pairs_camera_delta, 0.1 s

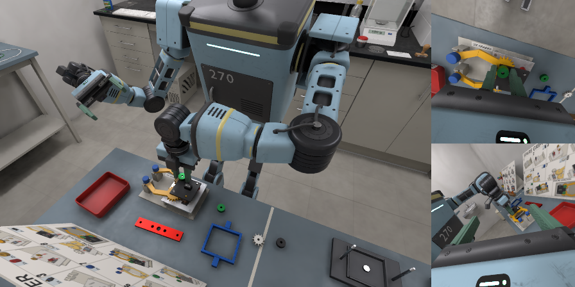R -329 -126 683, 73 53 -44, -65 74 -19, 110. L -101 98 681, 0 72 69, 93 26 -26, 28. Base. Camera 618, 1 -72 -70

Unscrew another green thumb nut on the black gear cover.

L: rotation rx=-0.2 ry=+20.1 rz=+19.5 | base forward=+0 left=+0 turn_left=+0.0
